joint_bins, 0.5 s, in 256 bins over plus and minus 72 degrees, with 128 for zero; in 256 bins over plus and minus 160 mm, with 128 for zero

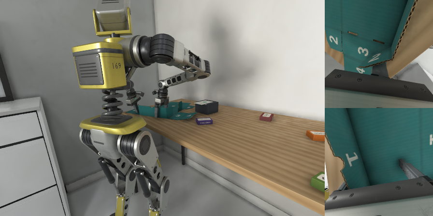R joints 72 21 -102 96 72 -65 -7, 391 -8 16, 1 17 -99, 100 -8 0, 109. L joints 62 54 -95 120 45 -69 -19, 385 193 24, 29 -2 -96, -96 7 -29, 0. Torso joints 424. Base. Camera -520 -507 326, 85 46 -25, 46 -89 -6

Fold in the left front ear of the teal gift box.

128 128 128 128 128 128 128 255 134 95 131 103 162 109 126 0 129 128 128 128
